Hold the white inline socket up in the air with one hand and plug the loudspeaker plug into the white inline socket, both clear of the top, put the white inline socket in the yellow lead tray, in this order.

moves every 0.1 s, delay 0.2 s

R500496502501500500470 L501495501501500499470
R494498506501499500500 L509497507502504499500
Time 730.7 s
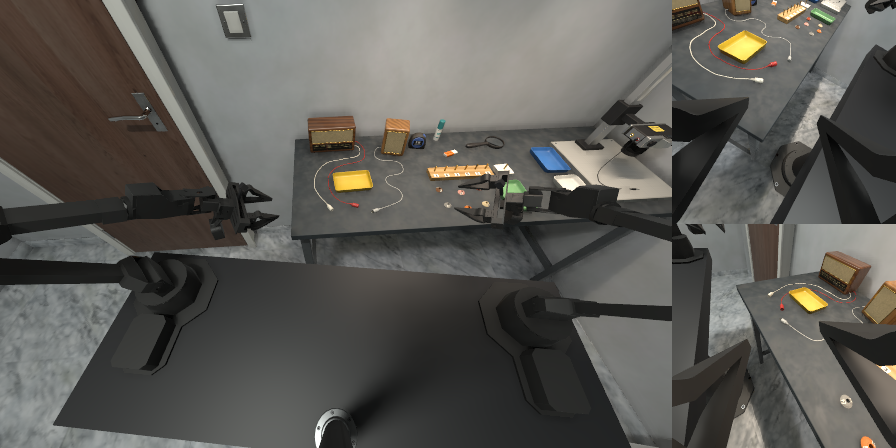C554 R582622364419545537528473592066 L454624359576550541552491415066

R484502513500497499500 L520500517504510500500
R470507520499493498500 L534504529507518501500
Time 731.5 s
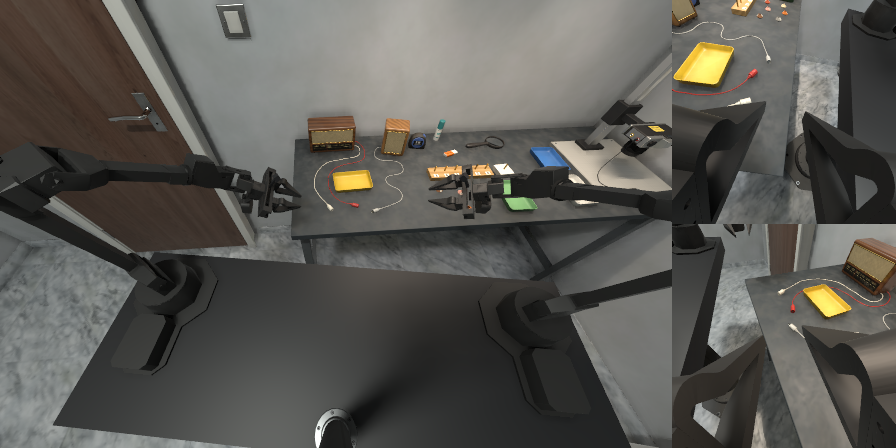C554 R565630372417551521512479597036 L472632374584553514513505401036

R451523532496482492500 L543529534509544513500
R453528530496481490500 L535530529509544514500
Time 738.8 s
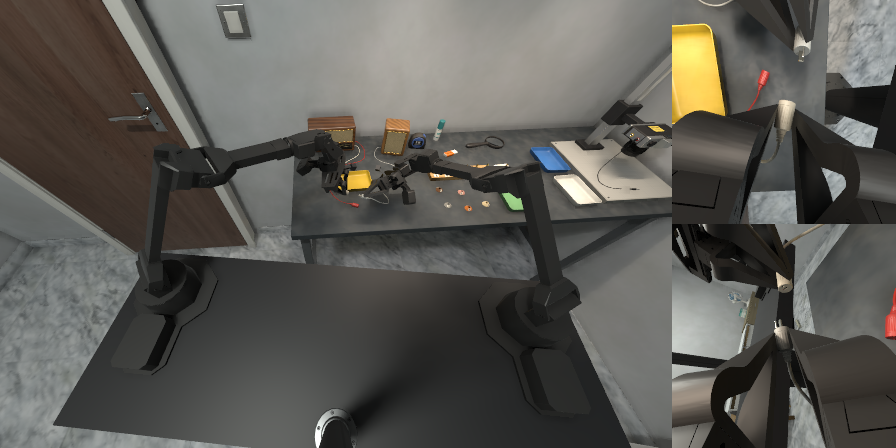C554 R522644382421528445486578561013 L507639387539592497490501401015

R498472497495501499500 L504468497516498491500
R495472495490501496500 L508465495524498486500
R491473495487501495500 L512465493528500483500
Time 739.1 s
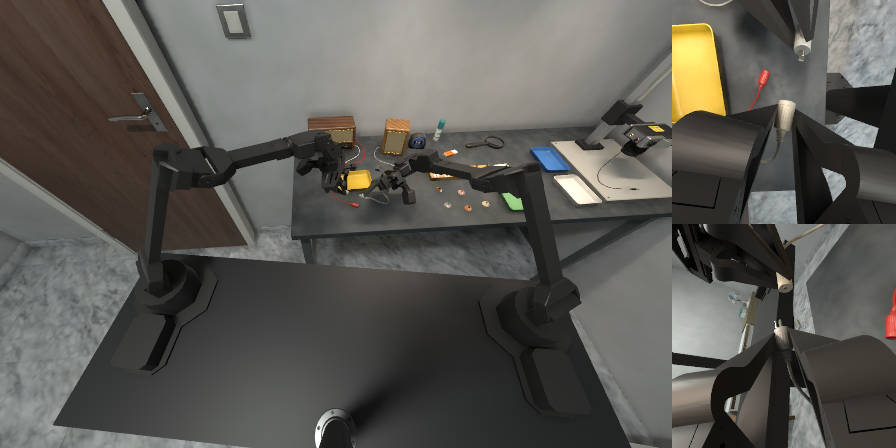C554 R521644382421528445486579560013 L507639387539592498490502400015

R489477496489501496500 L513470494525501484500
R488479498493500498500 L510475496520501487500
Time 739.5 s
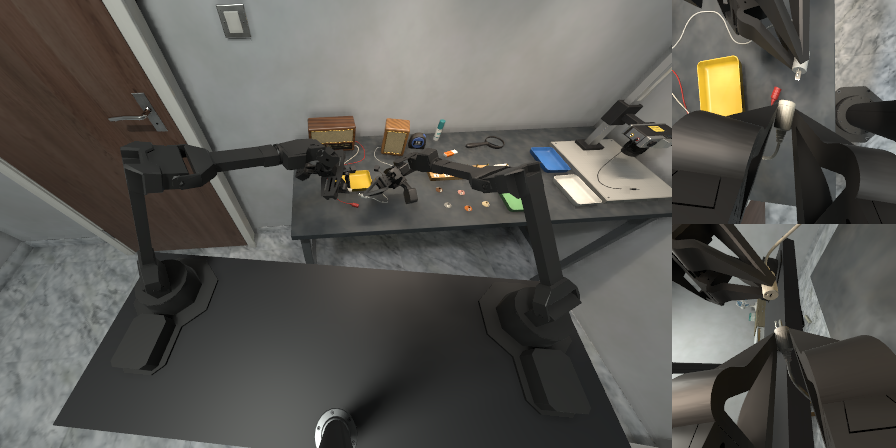C554 R520642381422526442495588547013 L510634385550584520493527404015

hold
hold
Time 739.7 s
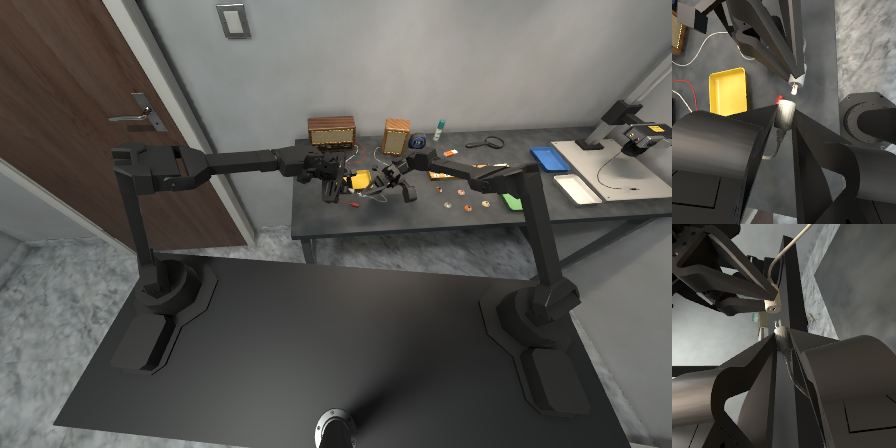C554 R519640380423525442496590544013 L511634385553581526494534406015

R498488503502501502500
R497485505503502503500
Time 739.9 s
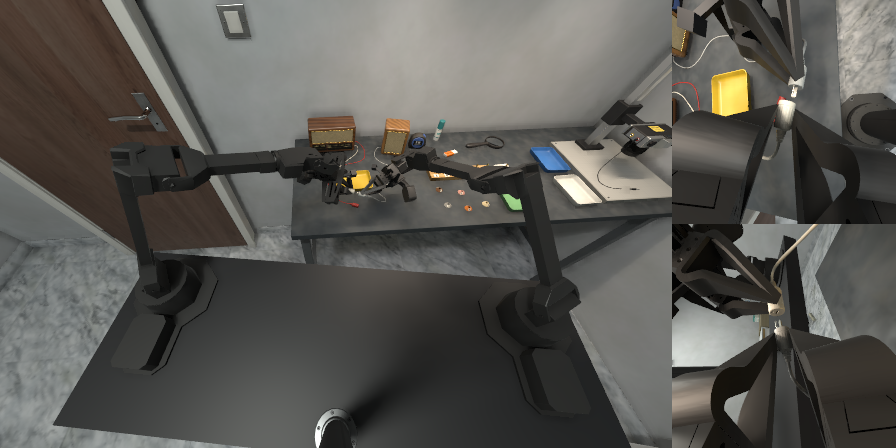C554 R519640380423525442496590544013 L511634385553580527494535406015

R497484506503503503500
R497483506
hold
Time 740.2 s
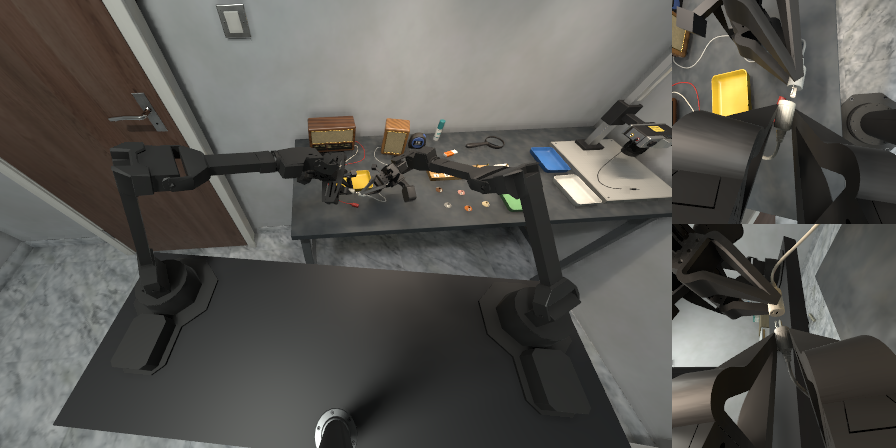C554 R519640381422525442496590544013 L511634385553580527494535406015

R498484504502502503500
hold
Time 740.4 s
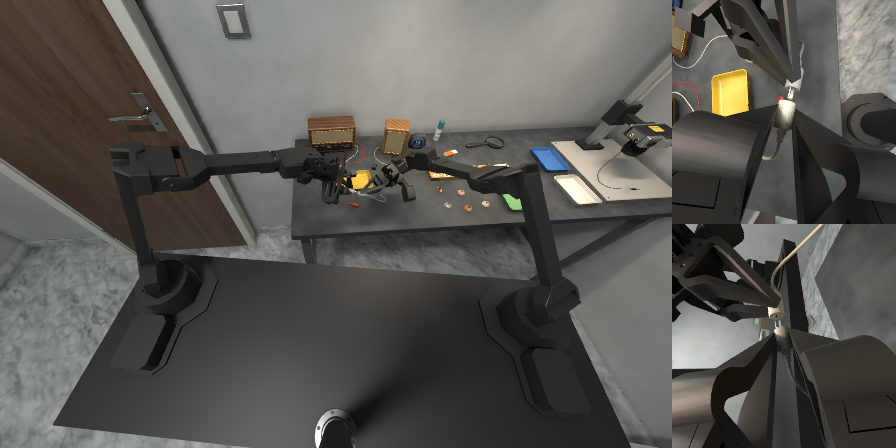C554 R518640381422525443496590544013 L511634385553580527494535406015

hold
R498484503
R497484502
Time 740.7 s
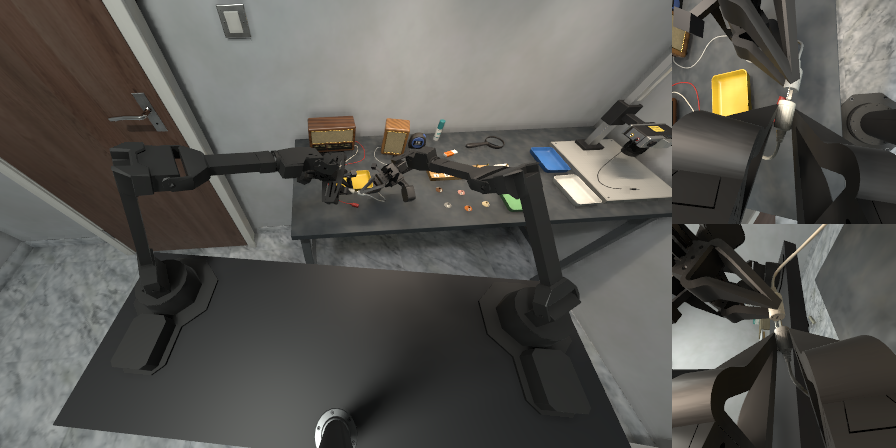C554 R518639381421525443496590544013 L511634385553580527494535406015

R496484502
R495484502502501502500
hold
R496484501
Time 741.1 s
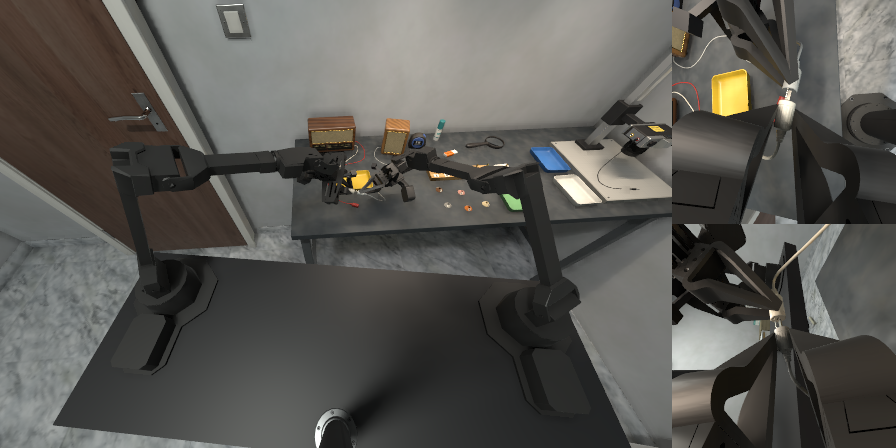C554 R518639382421524444496590544013 L511634385553580527494535407015

hold
hold
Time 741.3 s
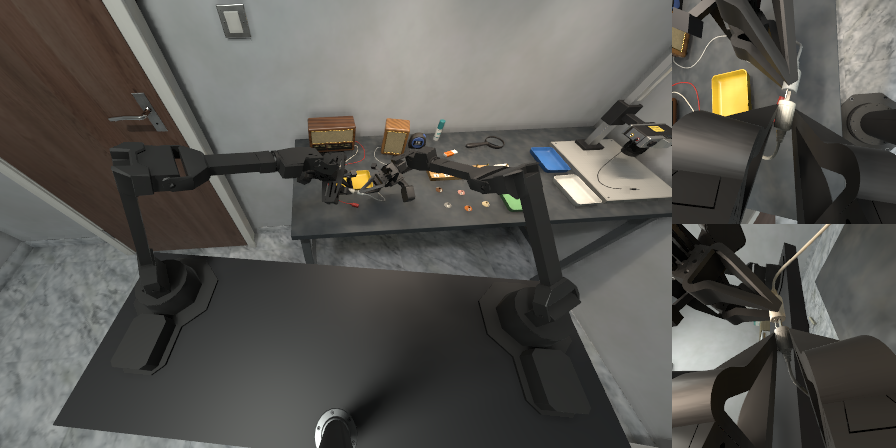C554 R518639382421524444497590544013 L511634385553580527494535407015

R490483496503499502500 L510479494503502495500
R483482490503497502500 L518479487503504495500
R476482484503496502500 L524478480504506494500
R470483478503495502500 L530477473504508493500
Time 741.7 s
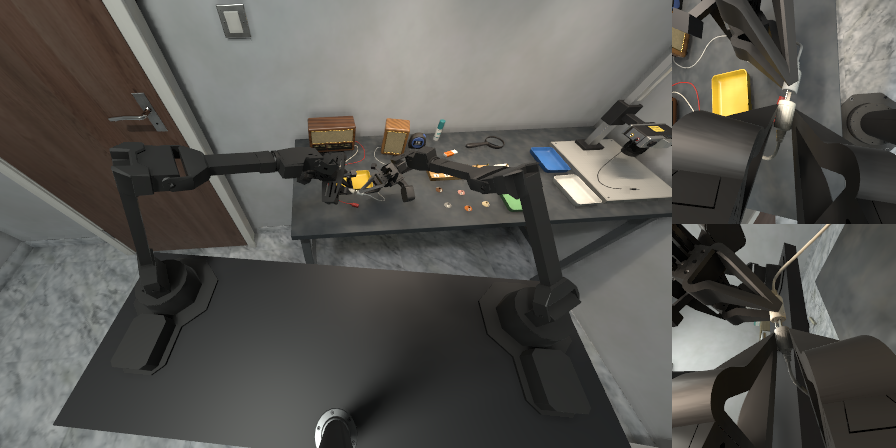C554 R517639382421524444497590544013 L511634385553580527494535407015

R466484472503494502500 L535477465504509492500
R461485467503493502500 L538476459503510492500
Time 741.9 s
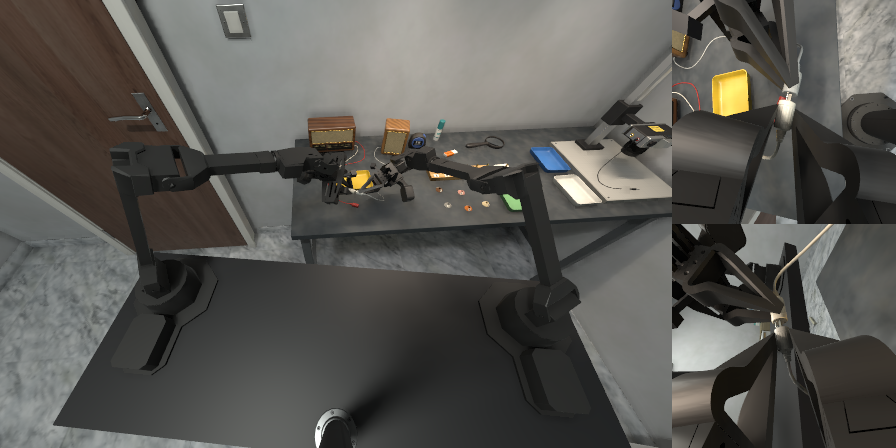C554 R517639381421524444497590544013 L511634385553580527494535407015

R460485466 L539476457503510491500
hold
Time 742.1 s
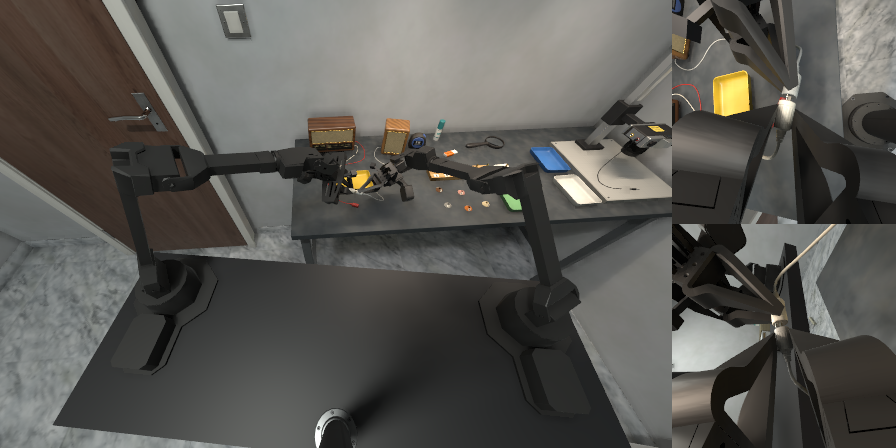C554 R517639382421525444497590544013 L511634385553580527493536407015

R461484465
hold
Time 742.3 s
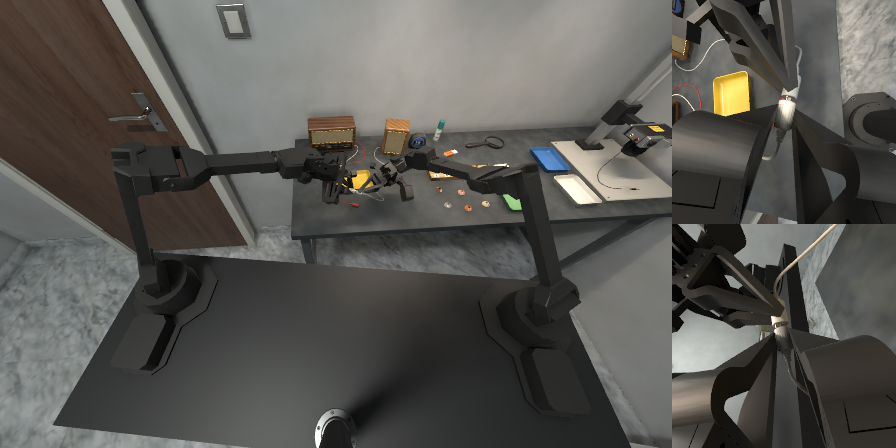C554 R517639382421525444497590544013 L511634385553580527493537407015

hold
hold
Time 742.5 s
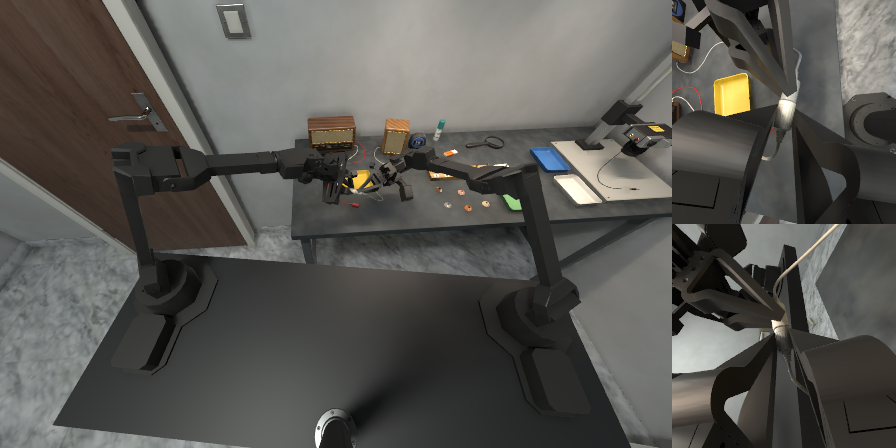C554 R516639382421525445497590544013 L512634385554579528492537408015

R476485477502494502500 L525478471501506494500
R489486488502496502500 L514480485500502495500
R501487498502498502500 L503483498500499497500
R510487507502500503500 L493485508500497498500
R512488510502501503500 L491485512500497499500
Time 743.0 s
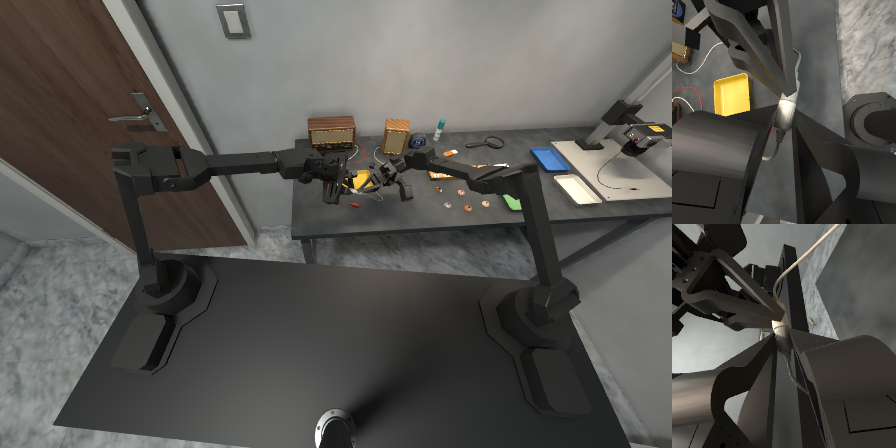C554 R516639381421525444497590544013 L512634385554580527492537407015

hold
R512488512 L490485514501497499500
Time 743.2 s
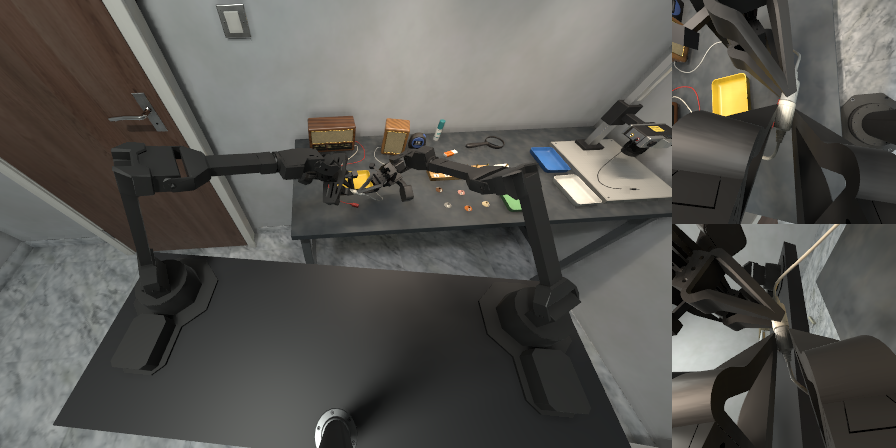C554 R516639381421525443497590544013 L512634384554580527493536407015

hold
hold
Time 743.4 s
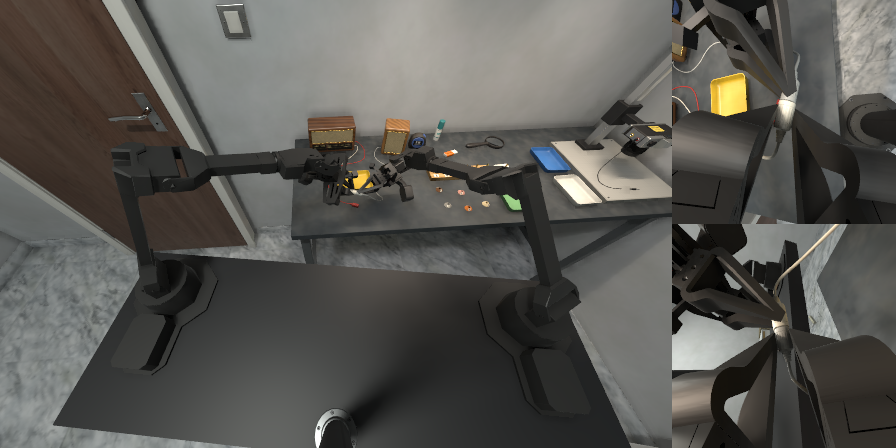C554 R516639381422525443496590544013 L512634384554580526493535407015

R507487507502502502524 L495484508502498498500
R503487502503501502500 L499482502502500497500
R501486500 L501482500
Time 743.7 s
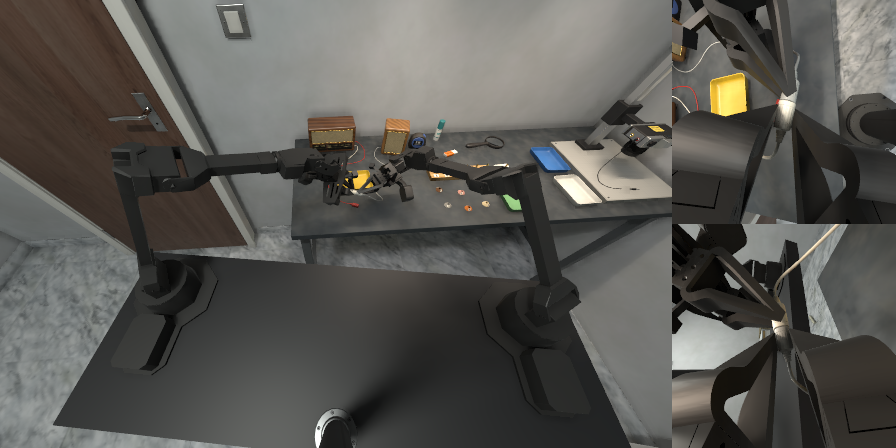C554 R516639380422525443496590544013 L512634384554580526493535407015

hold
R495483497503499502500
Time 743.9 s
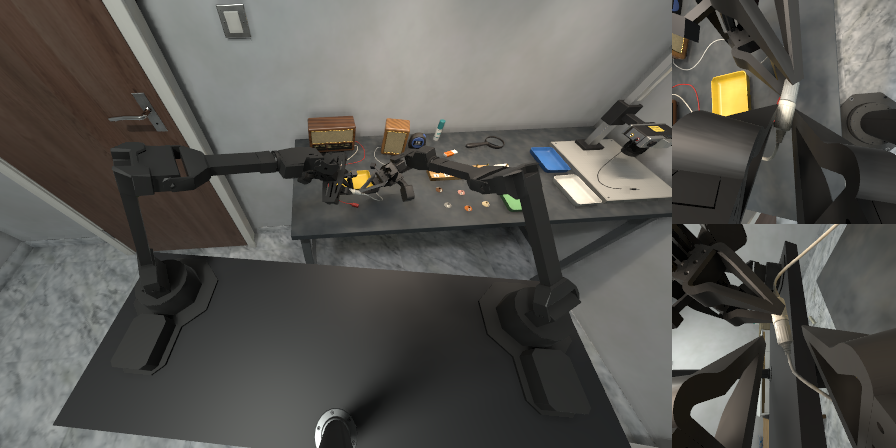C554 R518639381421525444496590544037 L511634385553580527494535407015

hold
hold
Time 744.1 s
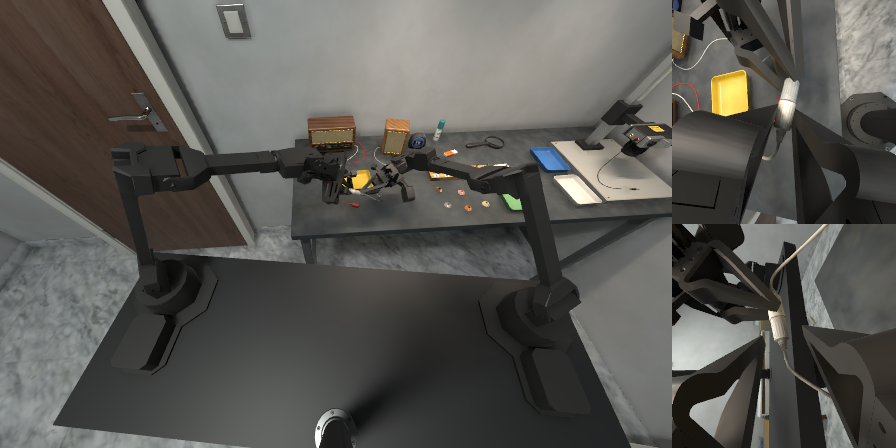C554 R518640381421525443497590544037 L511634384553580526493535407015

hold
R514477509505501502500 L504487513500498497500
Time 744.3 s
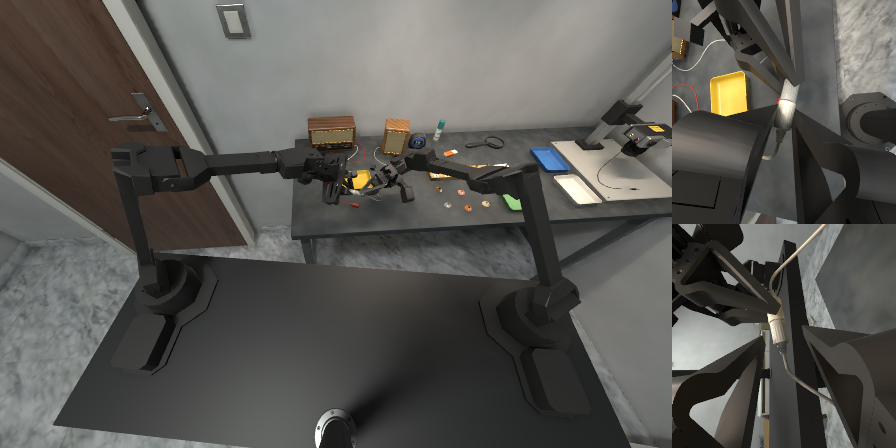C554 R517640380422525443496590544037 L511634384553580526493535407015

R530473518509503501500 L505492528497496497500
R550467526519508499500 L508498548494493497500
R562463531530514496500 L507506562492491497500
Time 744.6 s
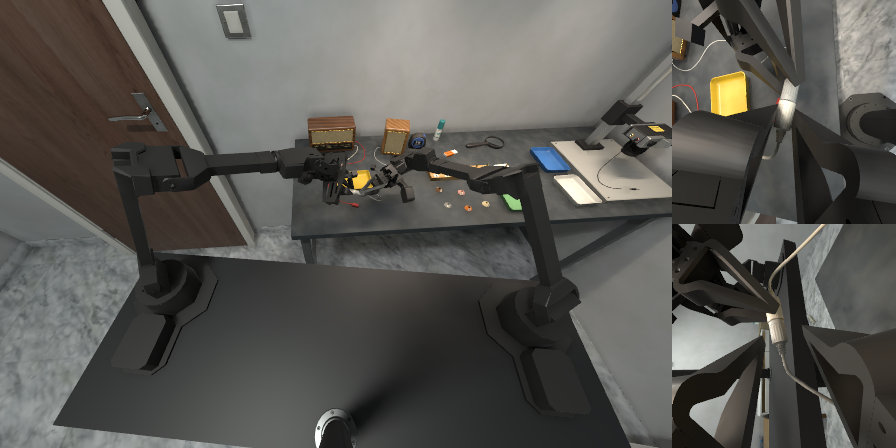C554 R518640381422525443496590544037 L512634385554580526493535406015

R561465524540517492500 L507509569490489496500
R553469512545517489500 L506511570489489496500
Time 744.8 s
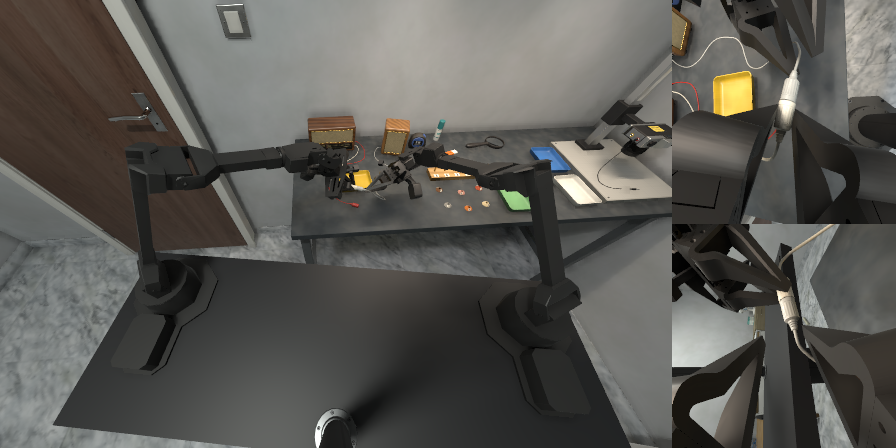C554 R526637385420531448499585552037 L513635391553581524497531405015

R539474496547514487500 L505513569488489496500
R529479485547512485500 L507513563488490495500
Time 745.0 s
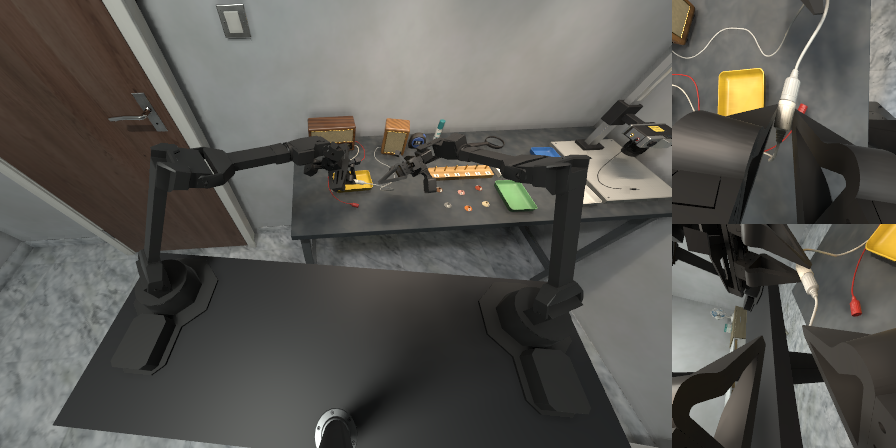C554 R536634389417544465509572569037 L514638401553582522502525403015

R522482479545510485500 L507515554488491494500
R517484476542508485500 L506517545488492494500
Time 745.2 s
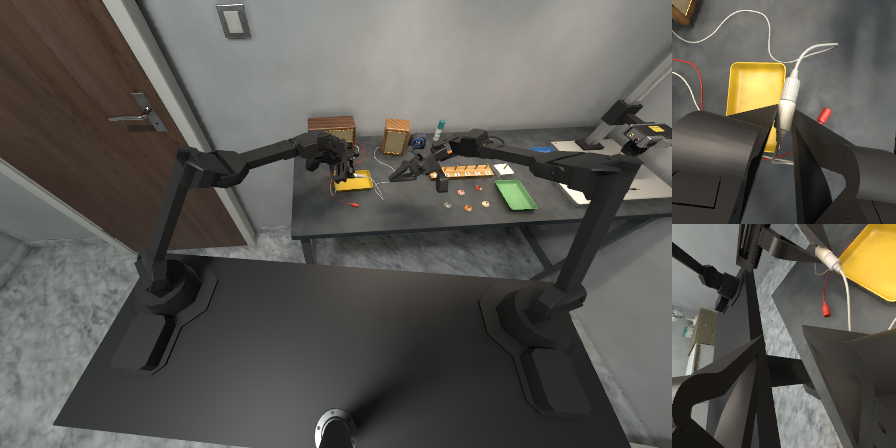C554 R543632389419556484519552584037 L514642413553583520509518402015

R513487476534505488500 L504517532490494495500
R510489479526504490500 L503515520492496495500
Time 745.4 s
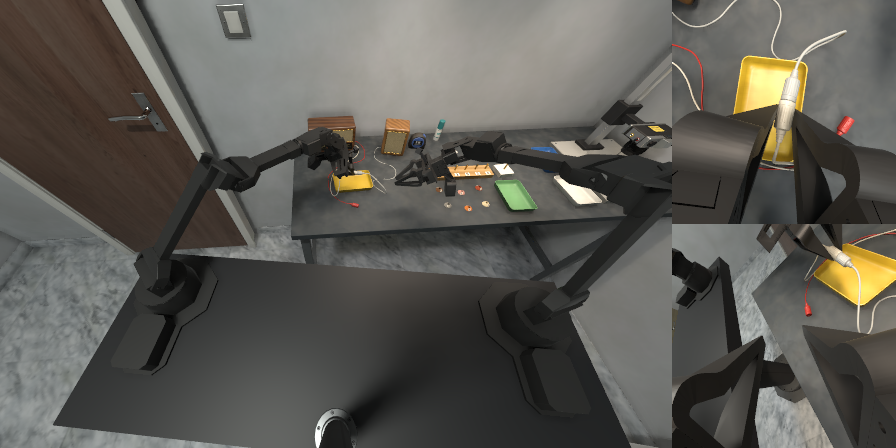C554 R546630386424565503527528592037 L515646421554583517514511402015

R507490486517502494500 L504507510
L505498504498499497500
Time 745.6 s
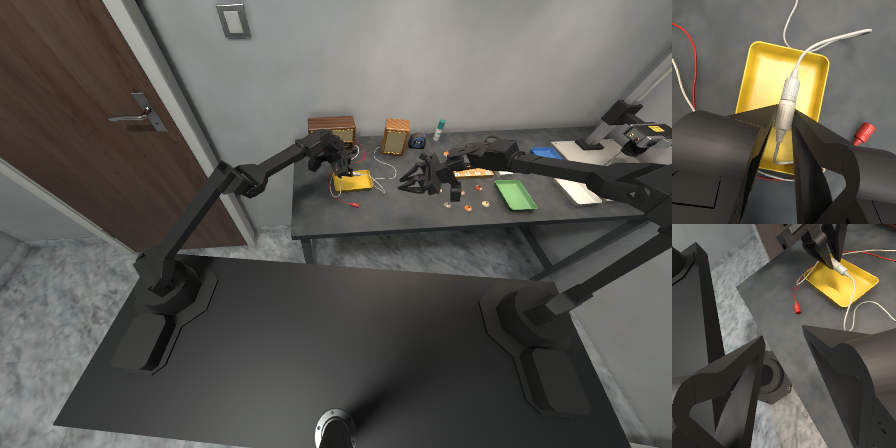C554 R548630382429568516530509595037 L515651426555582514518504402015

hold
hold
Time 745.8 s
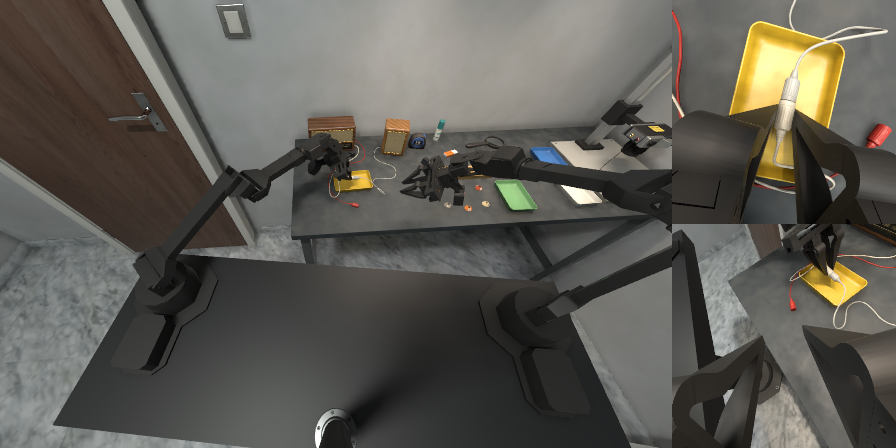C554 R549630379432570523532500595037 L515654427556582512519501402015

R500490500
hold
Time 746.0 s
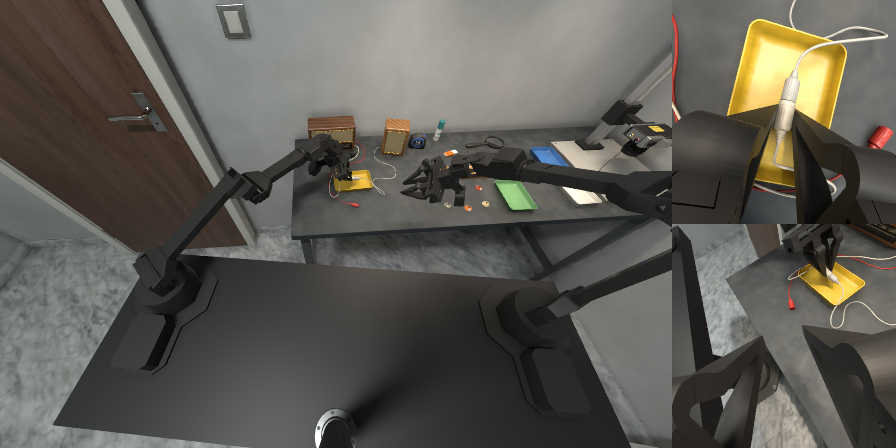C554 R550630379432570524532499595037 L515655427555583511520499402015

hold
hold
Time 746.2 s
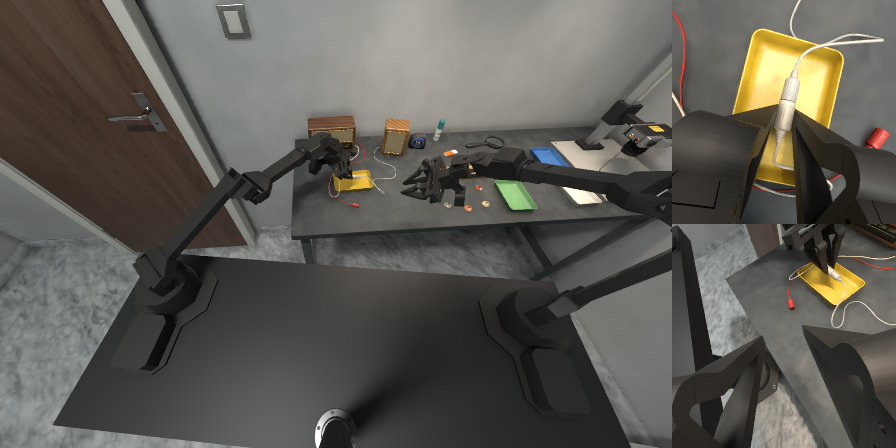C554 R550630379432570524532499595037 L515655427555583511520499402015

hold
hold
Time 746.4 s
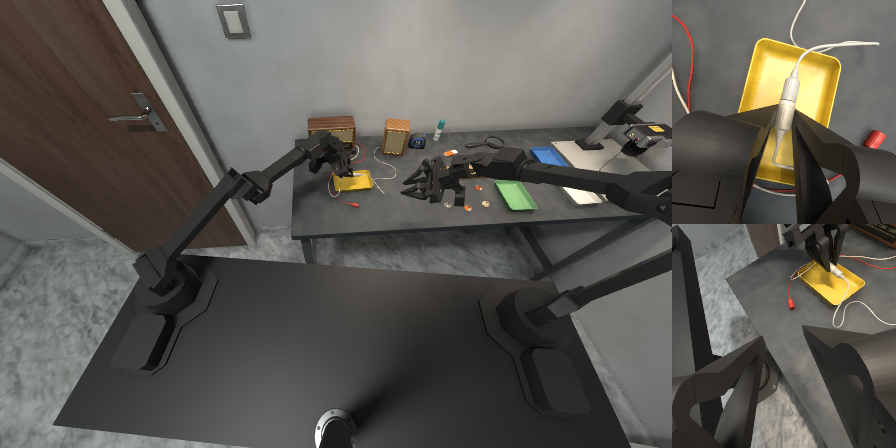C554 R550630379433570524532499595037 L515655427555583511520499402015

hold
L505484501503500497500
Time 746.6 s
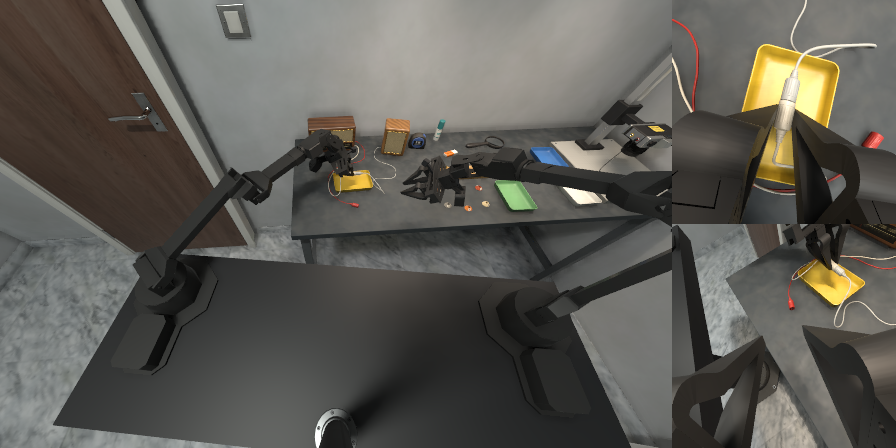C554 R550630379433570524532499595037 L515654427556582511520500402015

L506483500503501496500
L505494499503501497500
L505502498502501498500
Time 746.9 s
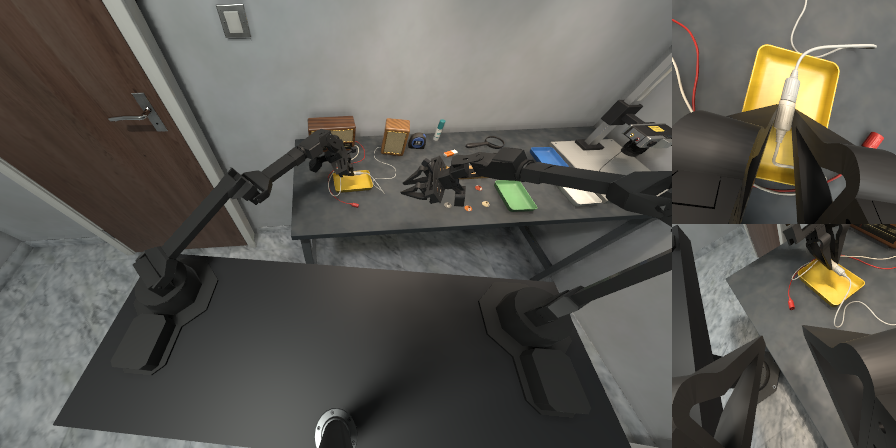C554 R550630379433570524532499595037 L515655427556582511520500402015

L504503499
L503501500
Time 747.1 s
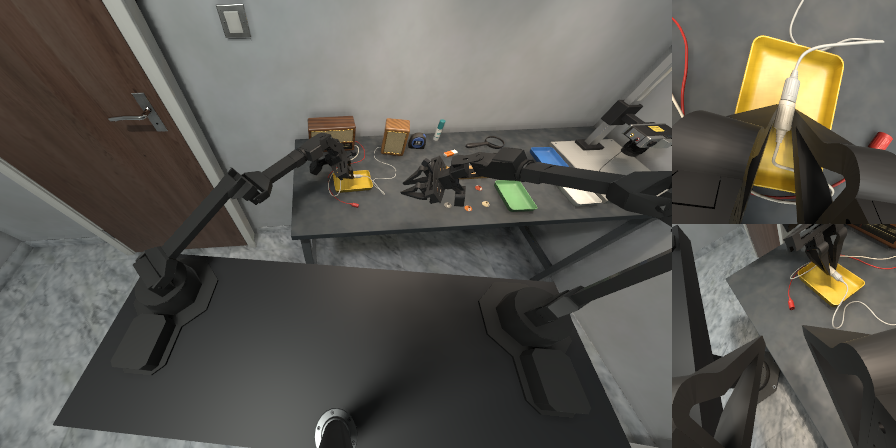C554 R550630379433570524532499595037 L515659427555583510519499402015

L503499501
L503492502
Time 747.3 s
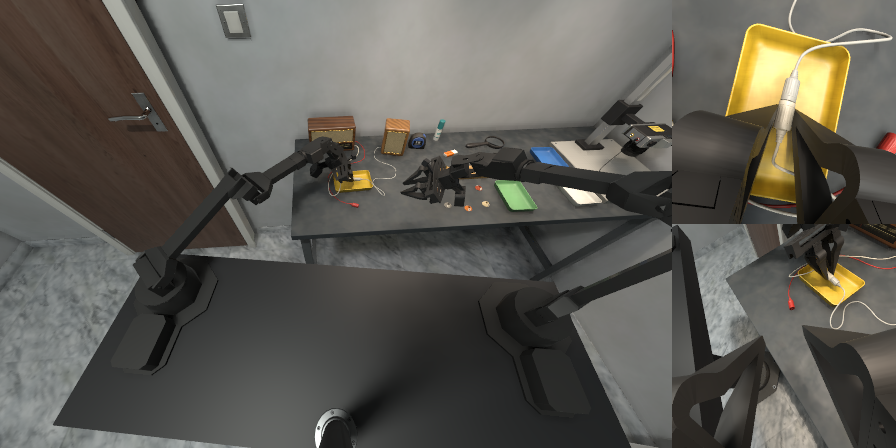C554 R550630379433570524532499595037 L515663426555583510519499402015

hold
hold
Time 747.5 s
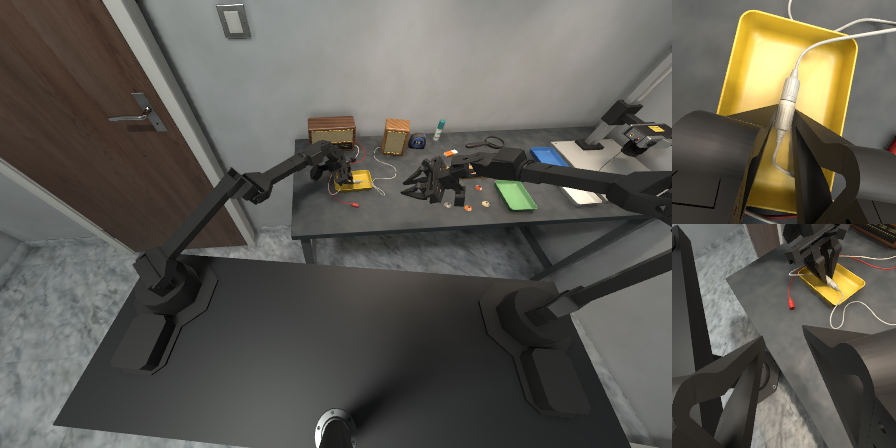C554 R550630379433570524532499595037 L515665426556582510519499402015

L502489501502500499511
hold
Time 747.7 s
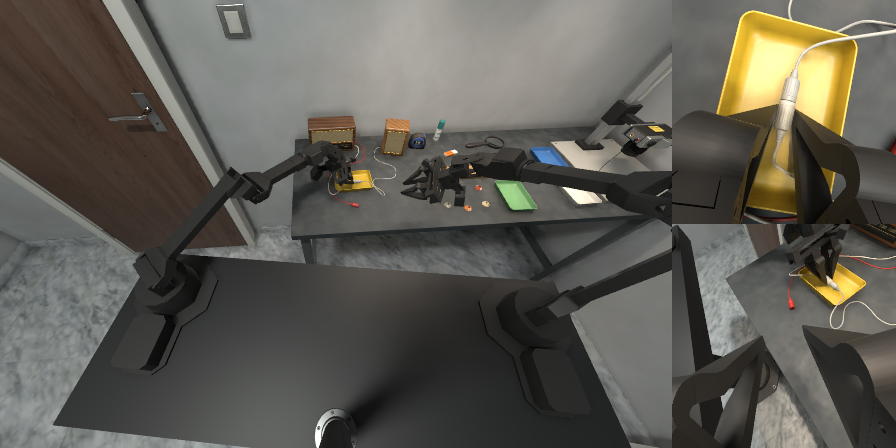C554 R550630379433570524532499595037 L515665427556582511519500402015

hold
hold
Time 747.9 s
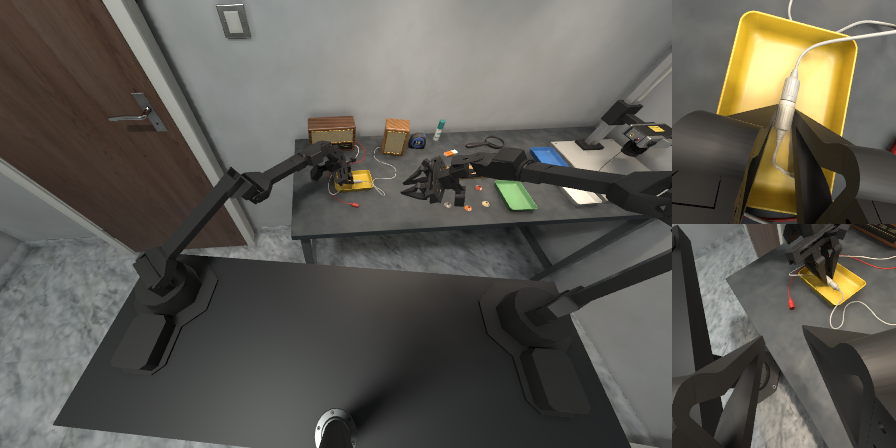C554 R550630379433570524532499595037 L515665427556582511519500402025

hold
hold
